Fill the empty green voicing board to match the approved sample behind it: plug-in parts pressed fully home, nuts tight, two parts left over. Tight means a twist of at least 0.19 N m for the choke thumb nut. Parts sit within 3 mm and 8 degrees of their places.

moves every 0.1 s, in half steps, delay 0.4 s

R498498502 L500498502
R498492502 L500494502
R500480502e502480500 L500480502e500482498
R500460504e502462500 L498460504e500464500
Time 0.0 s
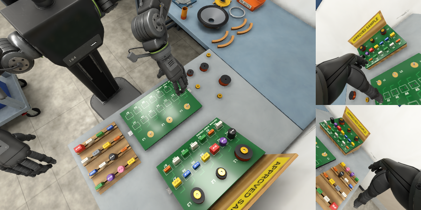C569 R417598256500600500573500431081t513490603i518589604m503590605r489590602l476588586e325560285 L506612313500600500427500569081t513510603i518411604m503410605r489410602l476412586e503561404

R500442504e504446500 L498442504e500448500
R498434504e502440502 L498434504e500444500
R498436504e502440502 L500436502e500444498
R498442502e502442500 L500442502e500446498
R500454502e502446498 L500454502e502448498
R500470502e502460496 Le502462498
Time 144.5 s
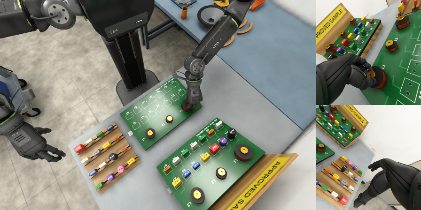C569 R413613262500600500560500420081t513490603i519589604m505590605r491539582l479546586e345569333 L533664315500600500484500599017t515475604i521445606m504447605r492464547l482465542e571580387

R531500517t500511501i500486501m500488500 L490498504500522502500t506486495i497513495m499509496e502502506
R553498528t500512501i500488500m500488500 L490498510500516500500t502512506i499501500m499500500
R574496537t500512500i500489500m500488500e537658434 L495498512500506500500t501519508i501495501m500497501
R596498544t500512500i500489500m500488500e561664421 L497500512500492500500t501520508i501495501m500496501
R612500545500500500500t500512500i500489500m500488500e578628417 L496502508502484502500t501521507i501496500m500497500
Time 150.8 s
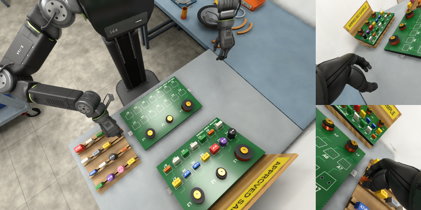C569 R450663284500600500561500421005t512531605i520548606m505549605r492533550l482533545e361610318 L565636367499600500475500597039t512486605i520435606m505435605r492467556l482468550e566590465

R514508537
R507508520r500501499l500501499
hold
hold
R498500502
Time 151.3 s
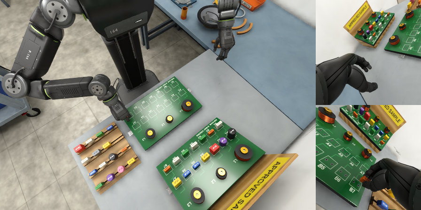C569 R457663300500600500561500421005t512531605i520548606m505549605r492534548l482534544e366618318 L565636367499600500475500597039t512486605i520435606m505435605r492467556l482468550e566590465

hold
R498500502500502500500r499501499
hold
hold
hold
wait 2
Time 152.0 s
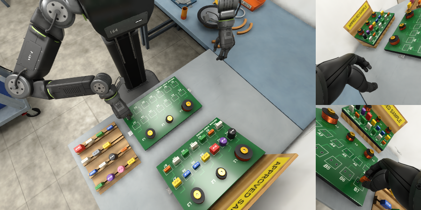C569 R458664302500600500561500421005t512531605i520548606m505549605r492535547l482535543e367620318 L565636367499600500475500597039t512486605i520435606m505435605r492467556l482468550e566590465

R498498500
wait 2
R498502500
R500506498
R500510498
R500508500
R500508500
R500508502
R498510502
R498510502
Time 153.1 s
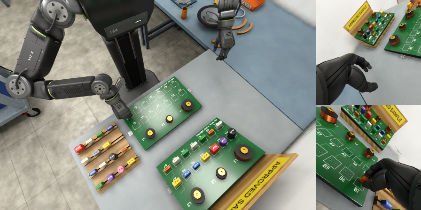C569 R458665301500600500560500420005t512531605i520548606m505549605r491536547l482535543e367620318 L565636367499600500475500597039t512486605i520435606m505435605r492467556l482468550e566590465

R498512500
R498514500
R498512500
hold
hold
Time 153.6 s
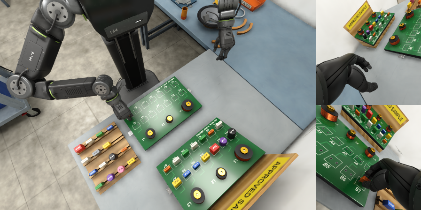C569 R458667302500600500560500420005t512531605i520548606m505549605r491536547l482535543e368621318 L565636367499600500475500597039t512486605i520435606m505435605r492467556l482468550e566590465

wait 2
R498504500t502518493i498490496m500492496r500501500
R498506500t503525488i497486494m500488494
R498510500t504527487
R498514500i498486494
R498516500
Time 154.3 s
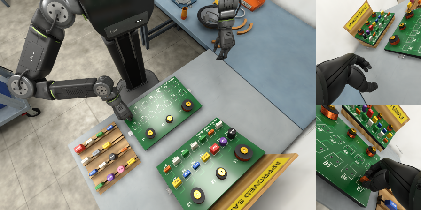C569 R458669302500600500560500420005t512530605i520548606m505548605r491536547l482535543e368622319 L565636367499600500475500597039t512486605i520435606m505435605r492467556l482468550e566590465

R498520500
hold
hold
hold
R500512502
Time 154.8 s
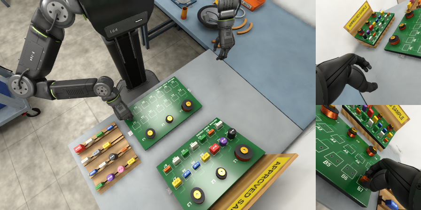C569 R458670302500600500560500420004t513531605i521547605m507548605r491536547l482535543e368622319 L565636367499600500475500597039t512486605i520435606m505435605r492467556l482468550e566590465

R498506502t502521491i497490496m498491496
R498504502t501507498i499497499m499497499
R498500502t500499500i500501500m500501500
R498500502t500499500i500501500
R498498502t500499500i500502500m501502500
R498494502t500498500i500502500m501502500
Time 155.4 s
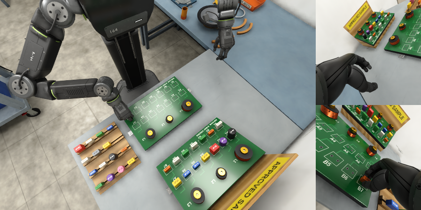C569 R458670301500600500560500420004t513530605i521547605m506547604r491536547l482535543e368622319 L565636367499600500475500597039t512486605i520435606m505435605r492467556l482468550e566590465

R498488500t500495500i500506500m500506500r500499501l500500501
R498474500t500494500i500507500m499507500l501498502
R494460494t500499500i499502500m499502501r500498505l500499504
R481454471t500496500i499505500m499505501r500499503l500499503
R464458444t500495500i499505500m499505501l500500502
